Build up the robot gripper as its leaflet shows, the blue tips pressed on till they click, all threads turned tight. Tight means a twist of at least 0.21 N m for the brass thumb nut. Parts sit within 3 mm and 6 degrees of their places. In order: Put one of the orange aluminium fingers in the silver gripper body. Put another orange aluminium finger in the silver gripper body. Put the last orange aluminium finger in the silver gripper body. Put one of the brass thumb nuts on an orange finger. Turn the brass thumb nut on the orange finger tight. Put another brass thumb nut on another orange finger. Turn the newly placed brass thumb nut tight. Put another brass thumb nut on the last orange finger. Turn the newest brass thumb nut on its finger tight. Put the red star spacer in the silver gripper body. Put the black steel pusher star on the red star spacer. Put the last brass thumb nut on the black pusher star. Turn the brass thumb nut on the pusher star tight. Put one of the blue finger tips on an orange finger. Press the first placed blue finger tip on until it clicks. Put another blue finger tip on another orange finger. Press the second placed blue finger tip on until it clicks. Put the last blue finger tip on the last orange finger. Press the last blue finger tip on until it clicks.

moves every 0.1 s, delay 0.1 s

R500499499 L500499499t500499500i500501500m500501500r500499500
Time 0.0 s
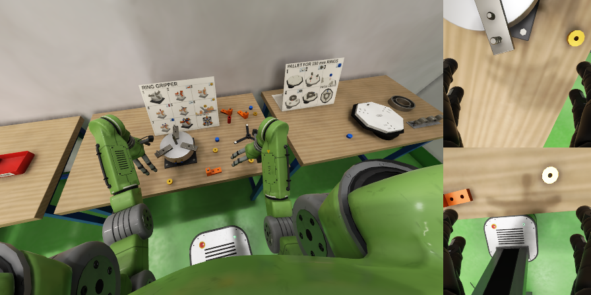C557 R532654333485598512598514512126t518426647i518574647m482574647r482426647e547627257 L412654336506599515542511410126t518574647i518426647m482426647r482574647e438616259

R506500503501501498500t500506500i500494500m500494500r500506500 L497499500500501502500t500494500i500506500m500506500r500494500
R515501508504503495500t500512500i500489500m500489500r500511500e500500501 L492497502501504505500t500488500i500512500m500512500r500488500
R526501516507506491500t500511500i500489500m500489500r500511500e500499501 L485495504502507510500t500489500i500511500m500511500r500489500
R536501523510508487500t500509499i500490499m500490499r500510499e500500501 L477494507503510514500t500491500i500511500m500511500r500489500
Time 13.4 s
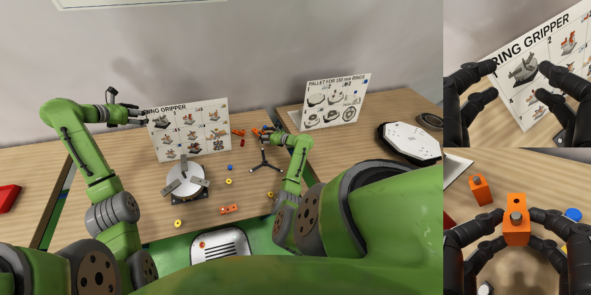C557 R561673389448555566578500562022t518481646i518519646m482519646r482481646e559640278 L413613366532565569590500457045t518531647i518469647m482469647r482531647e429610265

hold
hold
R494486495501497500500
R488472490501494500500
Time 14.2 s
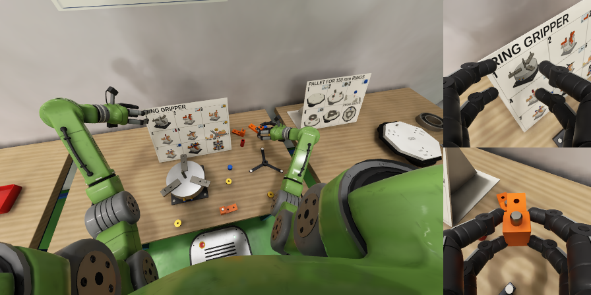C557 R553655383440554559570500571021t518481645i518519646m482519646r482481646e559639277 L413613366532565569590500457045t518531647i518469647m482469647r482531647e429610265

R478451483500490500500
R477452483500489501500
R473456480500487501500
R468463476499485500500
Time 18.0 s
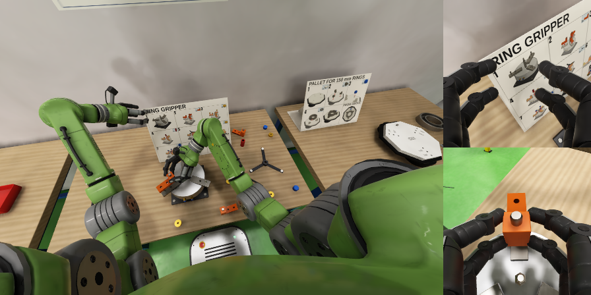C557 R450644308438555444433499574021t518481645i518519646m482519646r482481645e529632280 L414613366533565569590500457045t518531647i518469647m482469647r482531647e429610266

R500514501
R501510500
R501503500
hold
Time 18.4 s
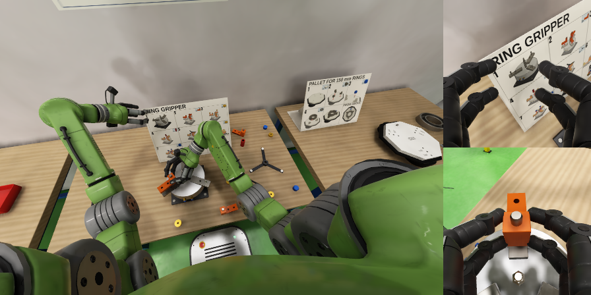C557 R450648308438555444433500575021t518481645i518519646m482519646r482481645e529633280 L414613366533565569590500457045t518531647i518469647m482469647r482531647e429610266

hold
hold
R501501499
R501503499
R501505499
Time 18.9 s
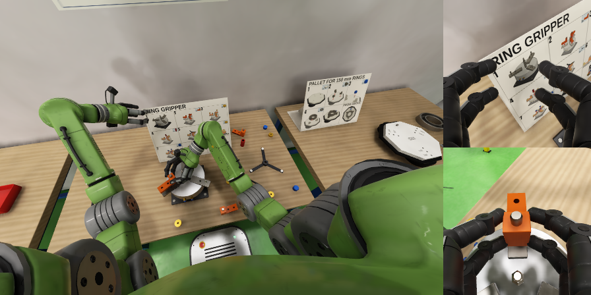C557 R450648308437555444433500575021t518481645i518519646m482519646r482481645e529633280 L414613366533565569590500457045t518531647i518469647m482469647r482531647e429610266

R502508499
R502511499
R501512499
R501511499
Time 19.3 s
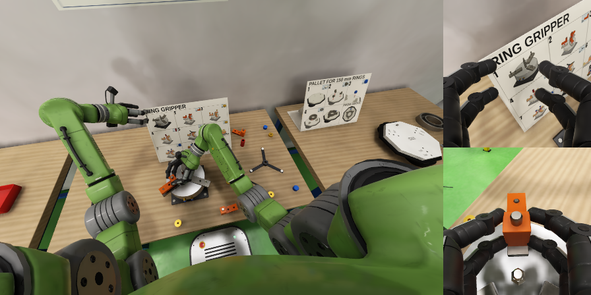C557 R450652308437554444433500575021t518481645i518519646m482519646r482481645e530634279 L414613366533565569590500457045t518531647i518469647m482469647r482531647e429610266

R501507499
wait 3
Rt500510496i500484494m500484494r500516494
Rt500499500i500499500m500499500r500501500
Ri500501500m500501500r500499500
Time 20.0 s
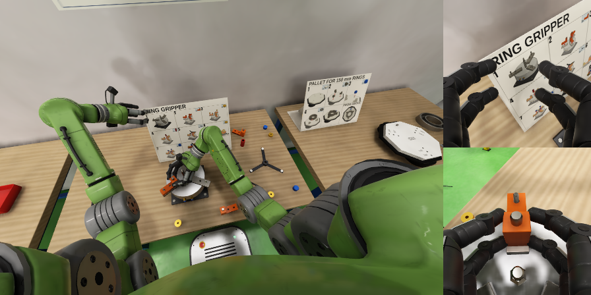C557 R450655308437555444433500575022t518480645i518519646m482519646r482481646e530635279 L414613366533565569590500457045t518531647i518469647m482469647r482531647e429610266

Rt500499500i500502500m500501500r500499500
Rt500499500i500502500m500501500r500499500
Rt500498500i500502500m500502500r500498500
Rt500493500i500506500m500507500r500493500
Ri500506500m500507500
Ri500505500
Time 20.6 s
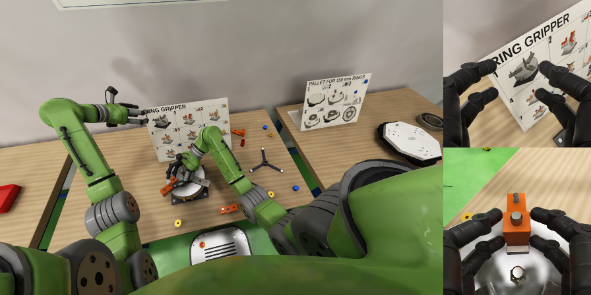C557 R450655308437555444433500575031t518476646i518523646m482523646r482476646e530635279 L414613366533565569590500457045t518531647i518469647m482469647r482531647e429610266

Rt500499500
Rt500500501
Ri500501500
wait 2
R501485499
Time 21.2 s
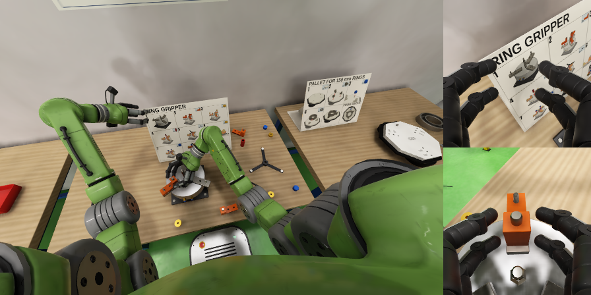C557 R450655308437555444433500575041t518471647i518529646m482529646r482472646e530635279 L414613366533565569590500457045t518531647i518469647m482469647r482531647e429610266

R502471500501499500500
R506465504503498498500e494489510
R511467509505497496500t500498500i500502500m500502500r500498500e493486515
R519478517509495493500
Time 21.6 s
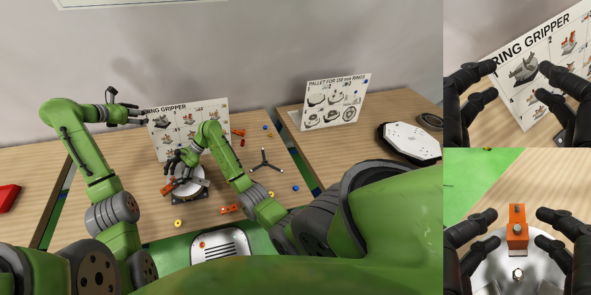C557 R451646309439556445433499574041t518472647i518529646m482529646r482471646e529632281 L414612366533565569590500457045t518531647i518469647m482469647r482531647e429610266

R525491524512493490500
R528497526513492489500
R528497525514492490500
R529497523514492489500
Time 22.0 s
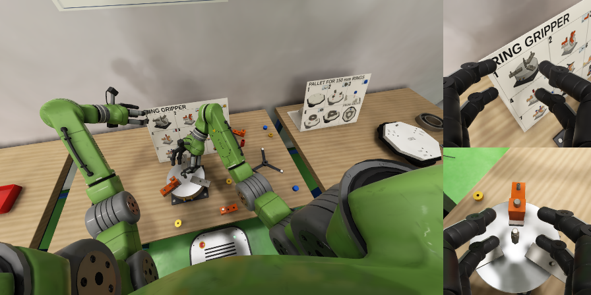C557 R460641319451572450426497567044t518470647i518530646m482530646r482470646e528620286 L414613366533565569590500457045t518531647i518469647m482469647r482531647e429610265

R529498524514492489500
R530498525514492489500
R530498526515492488500
R529498527515491488500
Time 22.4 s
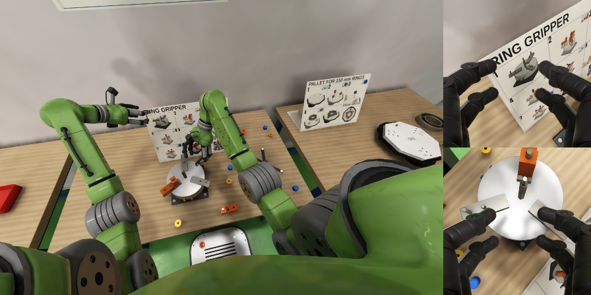C557 R473641330468587461418496557045t518470647i518530646m482531646r482470646e528604288 L413613366533565569590500457045t518531647i518469647m482469647r482531647e429610266

R528498527515491489500
R527498528514489491500
R527498529513488492500
R525499531512486493500
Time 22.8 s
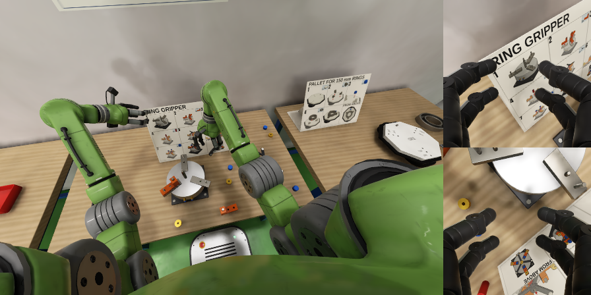C557 R485640343486597478411497545045t518470647i518530646m482531646r482470646e528599290 L414613366533565569590500457045t518531647i518469647m482469647r482531647e429610265

R523500533511485495500e499504513
R520499533510483497500e499504514 Le499500502
R519499532509482498500
R518499530508482498500e501503514
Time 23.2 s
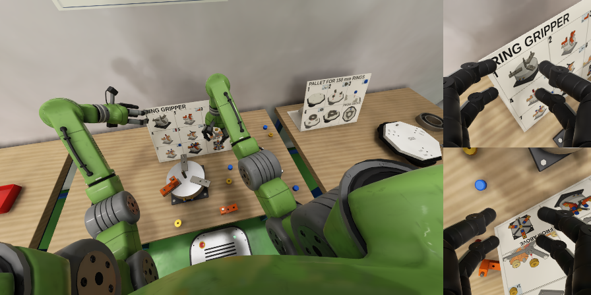C557 R494640355496599490404499527045t518470647i518530646m482531646r482470646e528599295 L413613366532565569590500457045t518531647i518469647m482469647r482531647e429610265

R518499528506482499500e502500514 Le500497500
R517499525505481499500e503499514 Le500503501
R516500522503481500500e503497513
R516500520502480500500e504494514
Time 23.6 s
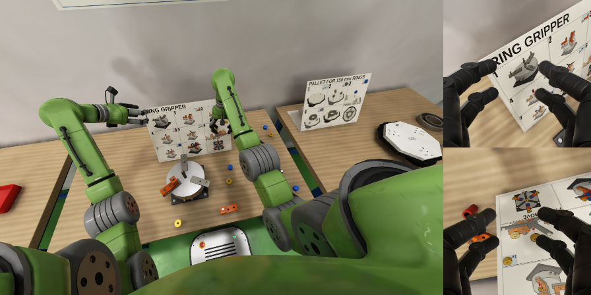C557 R502639370500600499400500496045t518470647i518530646m482531646r482470646e529599301 L414613366532565569590500457045t518531647i518469647m482469647r482531647e429609265

R517500519501480500500e504494515
R517500517500481500500e505497515
R518499516500481499500
R519499515499481499500
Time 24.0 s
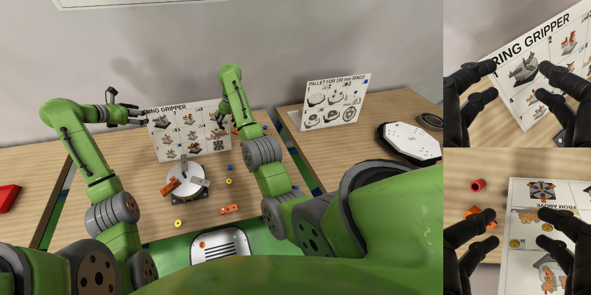C557 R508640378500600499404500471045t518470647i518530646m482531646r482470646e531597307 L414613366532565569590500457045t518531647i518469647m482469647r482531647e429610265

R520499515499481499500
R520499515500481499500
R520499515500481500500
R520499516500481500500
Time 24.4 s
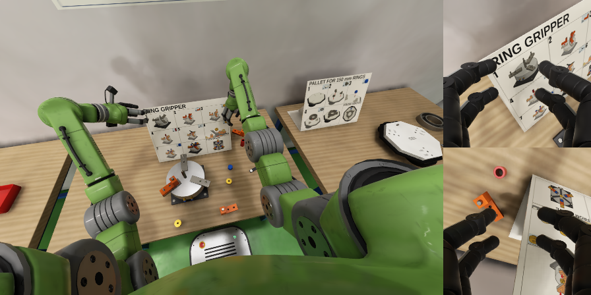C557 R516639385502600497417500445045t518470647i518530646m482531646r482470646e533595314 L414612366532565569590500457045t518531647i518469647m482469647r482531647e429609265

R519499517501481501500
R518502519502481501500
R517508519502482501500
R514522515502485501500
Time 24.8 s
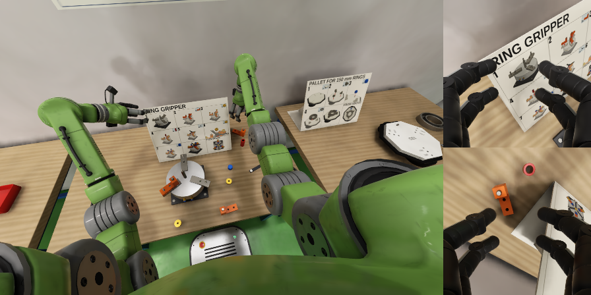C557 R525640394501600498439499421045t518470647i518531646m482531646r482470646e536595320 L413612366532565569590500457045t518531647i518469647m482469647r482531647e429609265

R511536511502488501500
R507544506502493501500
R503544502
R500536499
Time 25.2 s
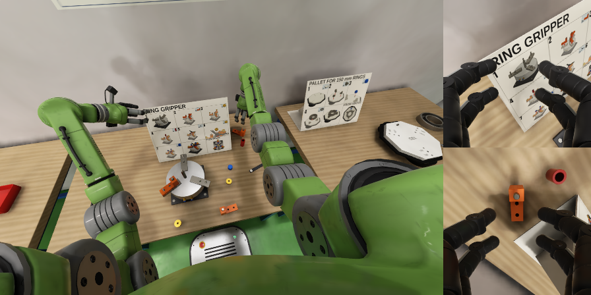C557 R530653399500600499454499411045t518470647i518531646m482531646r482470646e539600323 L413612366532565569590500457045t518531647i518469647m482469647r482531647e429609265

R499525498
R499513498
R500504498
hold
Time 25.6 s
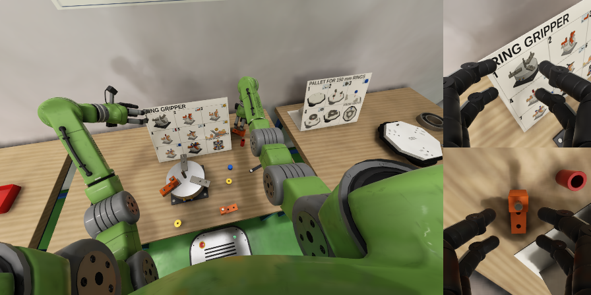C557 R530665400500600500454500411045t518470647i518531646m482531646r482470646e539605323 L414612366532565569590500457045t518531647i518469647m482469647r482531647e429609265

hold
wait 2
R499499498
hold
hold
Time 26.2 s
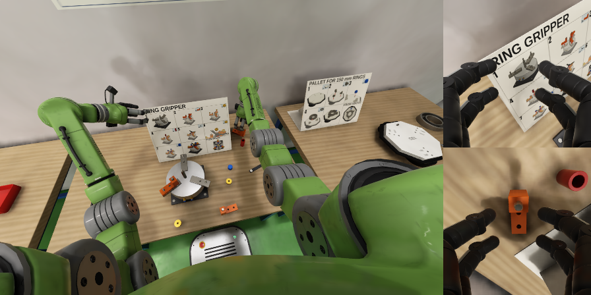C557 R530665400500600500454500411045t518470647i518531646m482531646r482470646e539605322 L414612366532565569590500457045t518531647i518469647m482469647r482531647e429609265

hold
R501509497
R501518497
R501521497
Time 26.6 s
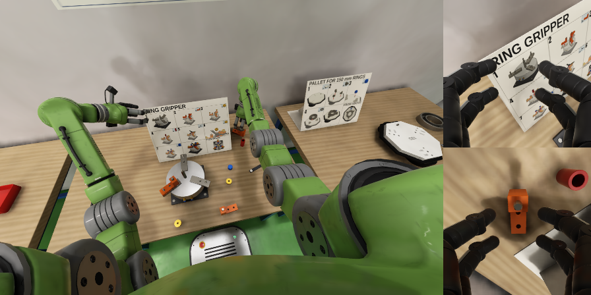C557 R530667400500600500454500411045t518470647i518531646m482531646r482470646e539606322 L414612366532565569590500457045t518531647i518469647m482469647r482531647e429609265

R501519499
R501521498
R500520498t500503500i500498500m500498500r500502500
R500518498t500509500i500492500m500492500r500508500
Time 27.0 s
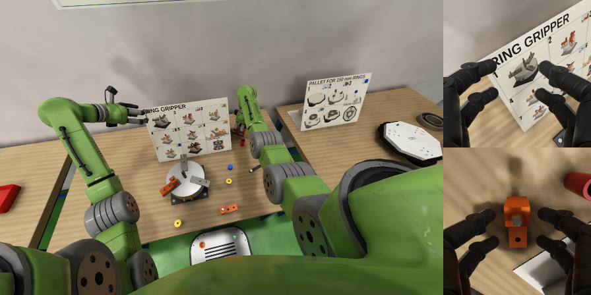C557 R530676399500600500454500411045t518470647i518531646m482531646r482470646e539608322 L414612366532565569590500457045t518531647i518469647m482469647r482531647e429609265

R500516498t500511500i500489500m500489500r500511500
R501510498t500504499i500495499m500495499r500505499
Rt500514495i500480494m500480494r500520494
Rt500524489i500467484m500467484r500533484
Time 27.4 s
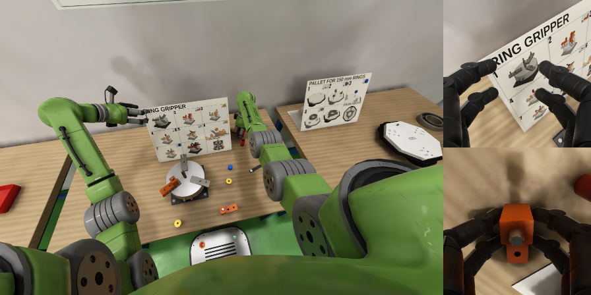C557 R530683399500600500454500411027t518479647i518522646m482522646r482478646e539608323 L414612366532565569590500457045t518531647i518469647m482469647r482531647e429609265

Rt500530485i500459477m500460477r500540477
R500498499i500461478m500461478r500539478
Rt500527487i500463480m500463480r500537480
Rt500526487i500464481m500464481r500535481
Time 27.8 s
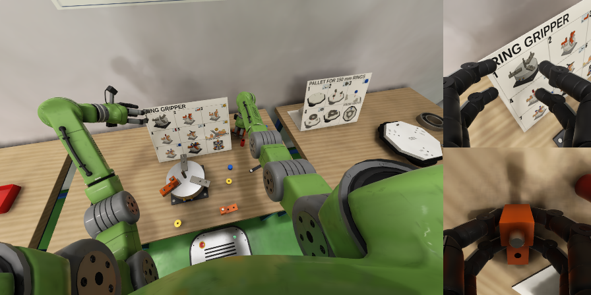C557 R530684399500600500454500411021t518482645i518519645m482519645r482482645e539608323 L414612366532565569590500457045t518531647i518469647m482469647r482531647e429609265

Rt500525488i500465482m500466482r500534482
Rt500524489i500466483m500467483r500533483
R500496498i500467484r500532484
R500488498t500523489m500468484
R501481498
R501478498
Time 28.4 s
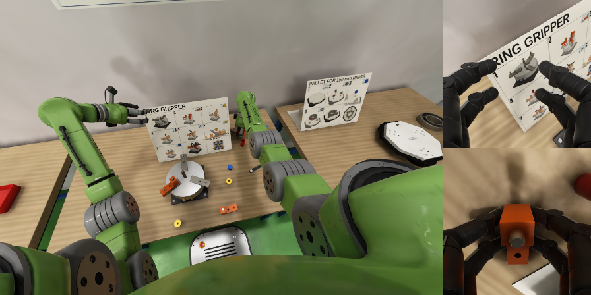C557 R530682399500600500454500411021t518482645i518519645m482519645r482481645e539608322 L414612366532565569590500457045t518531647i518469647m482469647r482531647e429609265

R500481498
R500488498t500522490i500468484r500531485
hold
hold
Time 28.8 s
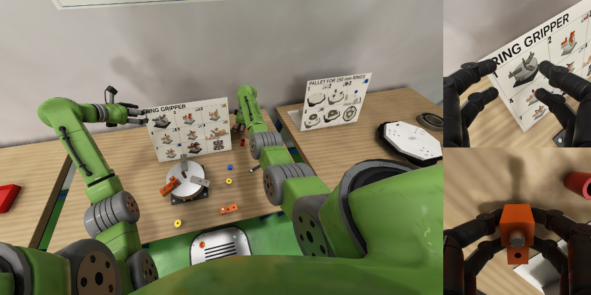C557 R530675399500600501454501411021t518482645i518519645m482519645r482481645e539608322 L414612366532565569590500457045t518531647i518469647m482469647r482531647e429609265

hold
R500484499
R500467499
R500454498
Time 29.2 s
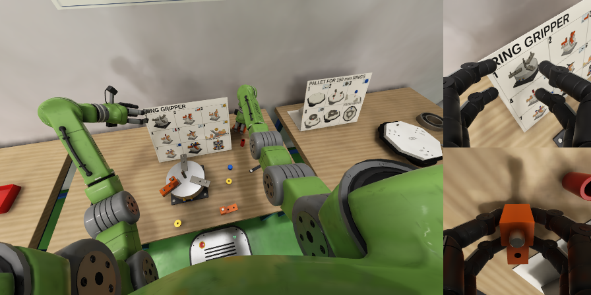C557 R530673399500600500454500411021t518482645i518519645m482519645r482481645e539607321 L413612366532565569590500457045t518531647i518469647m482469647r482531647e429609265

R500446498e500483505
R500443499e499478508
R501442499m500469485
R501442499
